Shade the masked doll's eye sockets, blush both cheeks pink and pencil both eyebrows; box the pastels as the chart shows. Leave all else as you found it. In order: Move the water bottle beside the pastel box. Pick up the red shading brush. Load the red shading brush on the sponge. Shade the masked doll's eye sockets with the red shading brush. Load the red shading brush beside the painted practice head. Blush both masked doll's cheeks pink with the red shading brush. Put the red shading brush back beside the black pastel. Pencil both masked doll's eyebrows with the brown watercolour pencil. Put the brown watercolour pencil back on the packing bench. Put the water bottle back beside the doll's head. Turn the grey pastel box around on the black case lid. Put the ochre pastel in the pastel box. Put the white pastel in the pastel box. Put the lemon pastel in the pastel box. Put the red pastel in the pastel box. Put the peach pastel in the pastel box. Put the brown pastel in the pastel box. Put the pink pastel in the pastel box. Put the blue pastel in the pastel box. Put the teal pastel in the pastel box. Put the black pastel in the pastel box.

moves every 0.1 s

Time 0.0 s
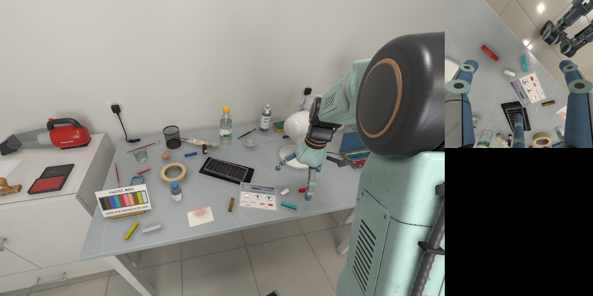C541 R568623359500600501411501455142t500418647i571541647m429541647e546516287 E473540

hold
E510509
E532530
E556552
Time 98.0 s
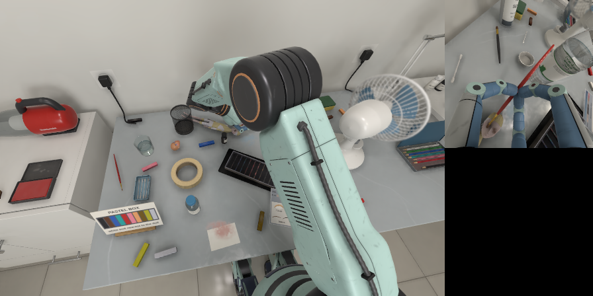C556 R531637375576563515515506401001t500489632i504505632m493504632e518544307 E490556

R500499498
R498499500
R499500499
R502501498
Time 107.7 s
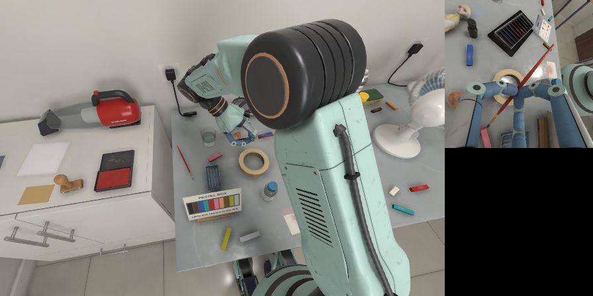C556 R524624344568570478479490403001t500489632i504505632m493504632e521532298 E490556

B500506500
B500505500
B500504500
B500503500
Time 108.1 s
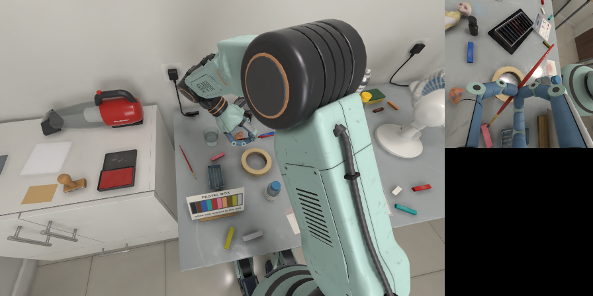C556 R524624344568570478479490403001t500489632i504505632m493504632e521532298 E490556

B500502500
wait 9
Rm516490485
Ri487489484m515490485
hold
Rm514490485
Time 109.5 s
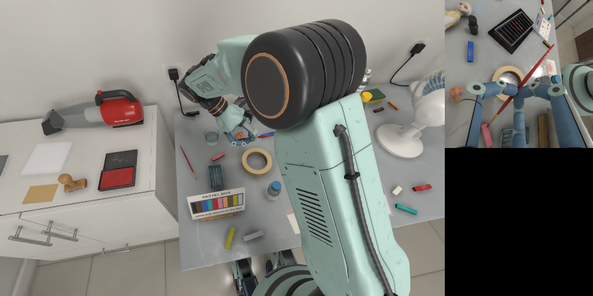C556 R524624344568570478479490403001t500489632i504505632m493504632e521532298 E490556

Ri488489485
hold
Ri489489485m513490485
hold
Ri490489485m512490485
R498503501500498500500i489489485m513490486
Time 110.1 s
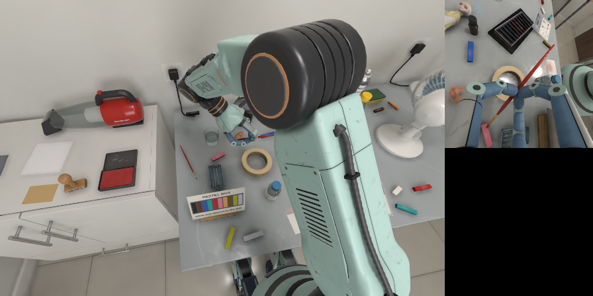C556 R524624344568570478479490403001t500489632i504505632m493504631e521532298 E490556

R493511504500494500500m514490486
R488519506500490500500i488488486
R483526508500487500500i487488486m515490486
R483527509500486501500
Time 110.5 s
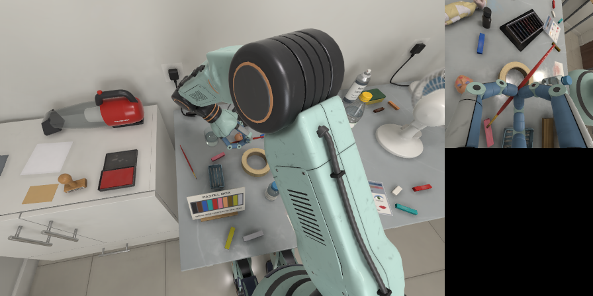C556 R519632347571570487492490401001t500489632i504506632m493504631e516536300 E490556

R486522508501488500500
R491514505501492500500m516490486
R496506502i486488486
Rm515490486
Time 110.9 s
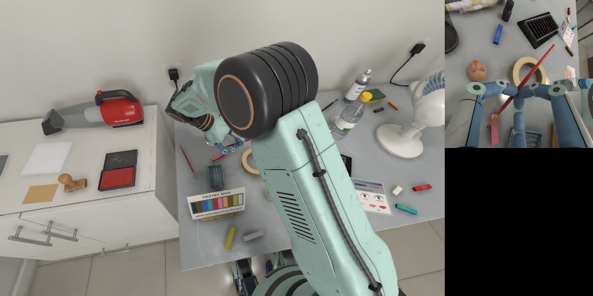C556 R515638350572570496504490401001t500489632i504505632m493504632e513539301 E490556

Ri485488485m517490485
hold
hold
R500503495
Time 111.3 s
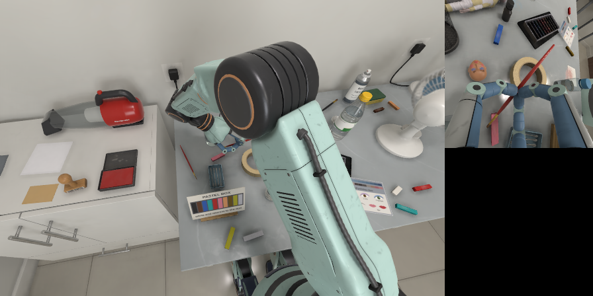C556 R515638350571570496504490401001t500489632i504505632m493504632e513539301 E490556

R500507490
R500509488
R500509490
R499510492
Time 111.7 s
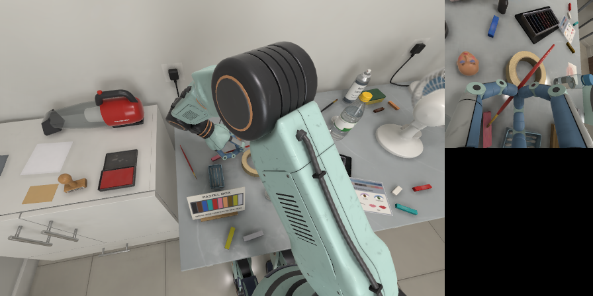C556 R515642345572570496504491401001t500489632i504505632m493504632e512539300 E490556

R499510495
R501507498
R502503501
R499501500
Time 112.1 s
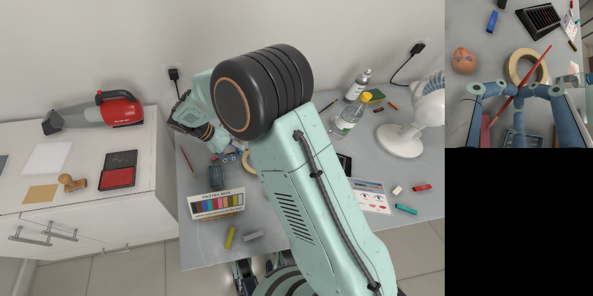C556 R515645345571570496504490401001t500489632i504505632m493504632e511540300 E490556

R497501498
hold
R501501500
R502500501
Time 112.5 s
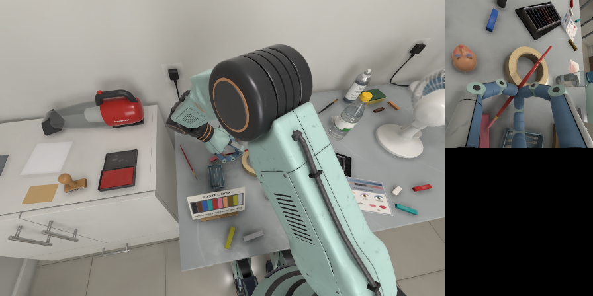C556 R515645344571570496504490401001t500489632i504505632m493504632e511540300 E490556

hold
hold
hold
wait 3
R501490501
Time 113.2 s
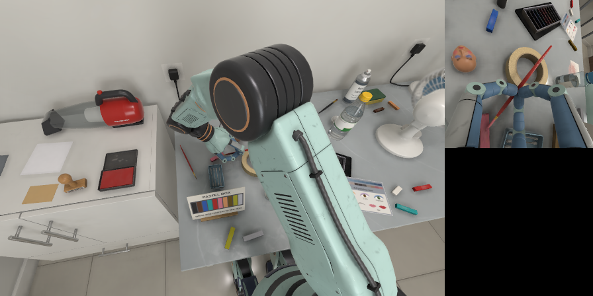C556 R515644344571570496504490401001t500489632i504505632m493504632e511540300 E490556

R503479504
R510473513501498497500
R518470524502496495500
R524470531502495493500
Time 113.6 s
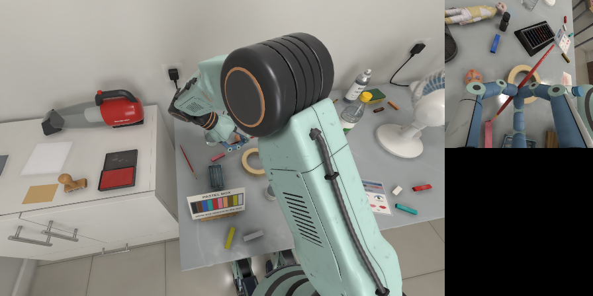C556 R521632352575567500508492401001t500489632i504505632m493504632e515536299 E490556

R530472535502494492500
R534481536502494491500
R538489537503493491500
R542496537503493491500
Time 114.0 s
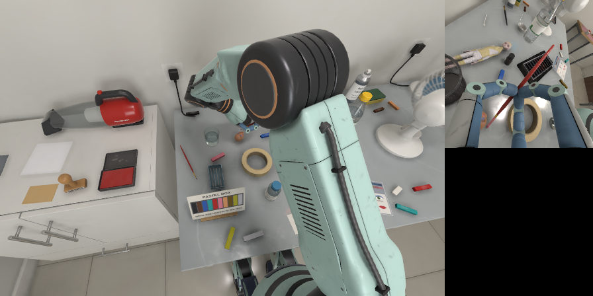C556 R537624367582557509516494401001t500489632i504505632m493504632e520536302 E490556

R543500535503493491500
R545502534503493491500
R547502531504494491500
R549502529503494491500
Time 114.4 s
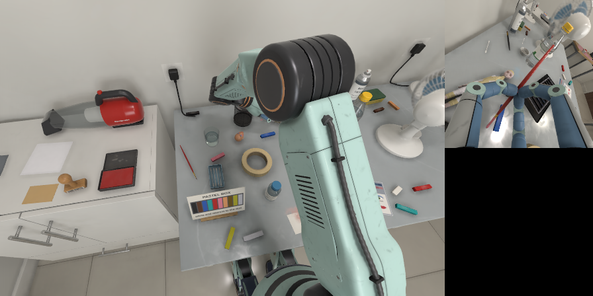C556 R556624382587545518523495403001t500489632i504505632m493504632e526540308 E490556

R550503527503493491500
R550505525503493491500
R550505521503494492500
R547506518502495493500
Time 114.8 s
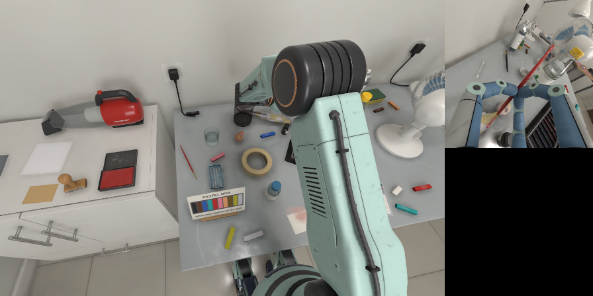C556 R576625391590534526530495405001t500489632i504505632m493504632e534544313 E490556

R540507515502495494500
R529505511502496495500
R519504506501498497500
R510502503
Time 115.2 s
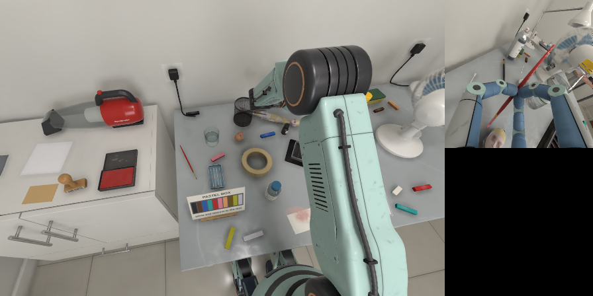C556 R590627396591527531534495406001t500489632i504505632m493504632e540548316 E490556

hold
R500500500
hold
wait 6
R497502493
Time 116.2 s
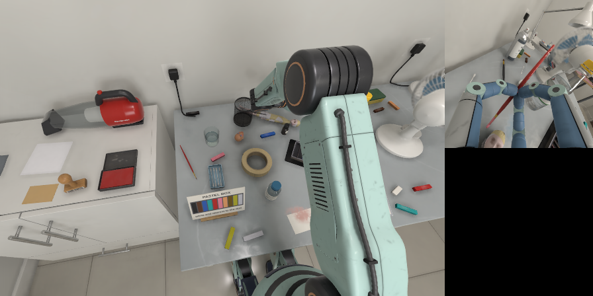C556 R590627396591527531534495406001t500489632i504505632m493504632e541548317 E490556

R493504486
R491504483
R492504484500500499500
R493505485
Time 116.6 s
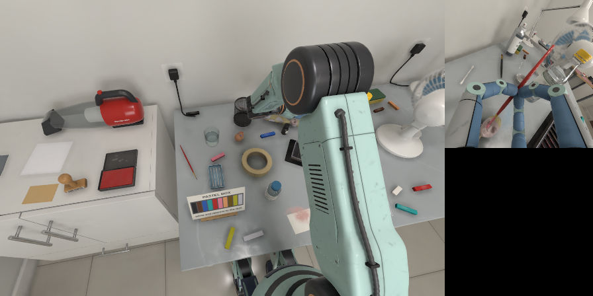C556 R587628390591527532534495406001t500489632i504505632m493504632e539546315 E490556

R494504487500500500500
R496503492
R499503497
R503503501
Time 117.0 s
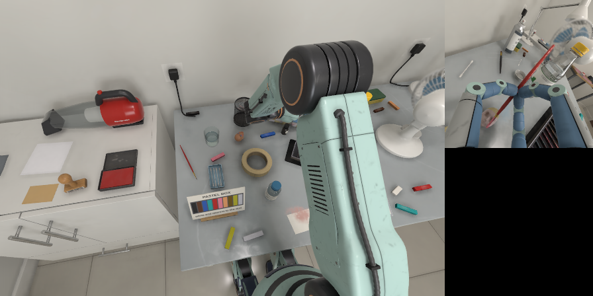C556 R585630386591526532534495406001t500489632i504505632m493504632e538545314 E490556

R505502502
R504501501
R503500500
hold
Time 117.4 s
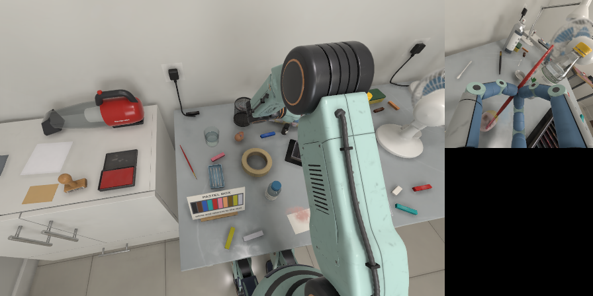C556 R587631387591527532534495406001t500489632i504505632m493504632e538545315 E490556

hold
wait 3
R501500499
hold
R500498499
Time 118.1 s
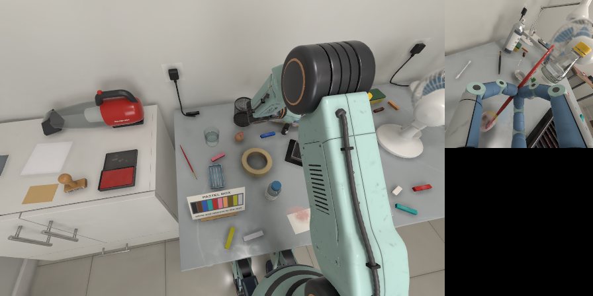C556 R587631386591527532534495406001t500489632i504505632m493504632e539545315 E490556

R499497499
hold
R500501500
R499503500
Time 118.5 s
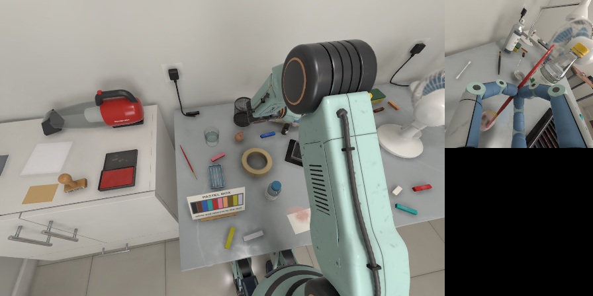C556 R587630386591527532534495406001t500489632i504505632m493504632e538545314 E490556

R498503500
R500502500
R503500499
R501500499
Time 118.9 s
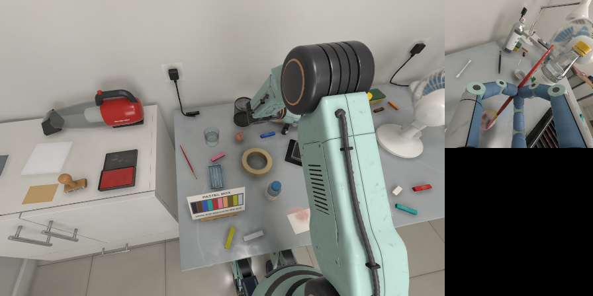C556 R587631386591527532534495406001t500489632i504505632m493504632e538545314 E490556

R498501500
R499500501
R502499500
R501500500
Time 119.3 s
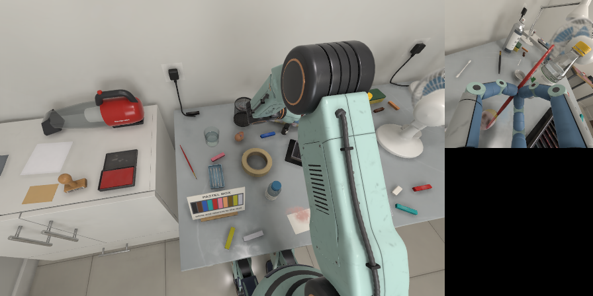C556 R587631386591527532534495406001t500489632i504505632m493504632e539545314 E490556

R498501501
R499500501
R502499501
R501499501
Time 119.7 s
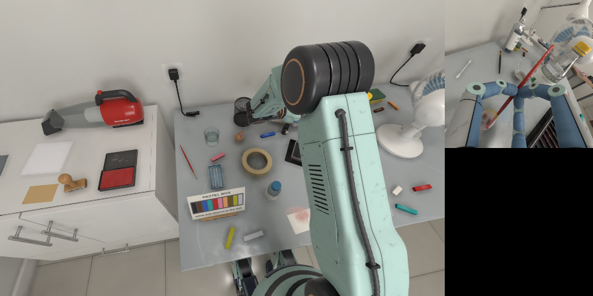C556 R587631386591527532534495406001t500489632i504505632m493504632e538545315 E490556

R498499502
R500500501
R503500500
R501500501
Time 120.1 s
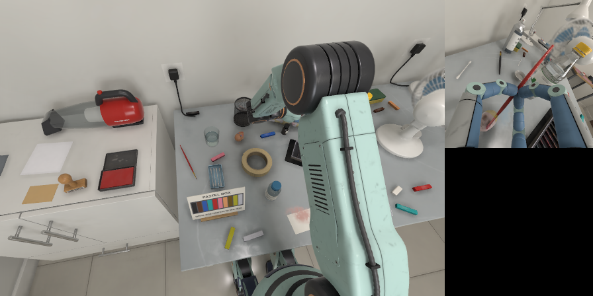C556 R587631387591527532534495406001t500489632i504505632m493504632e539545315 E490556

R498500501
R499500500
R502500500
R501500500
